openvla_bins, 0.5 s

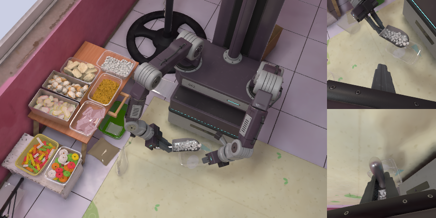R 26 187 1903, 65 49 59, 2 -78 63, 17. L 181 219 1693, -42 27 86, 86 -19 48, 0. Camera 1835, 4 -52 -85

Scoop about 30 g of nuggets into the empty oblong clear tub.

132 129 130 127 124 124 0 128 128 128 128 128 128 0
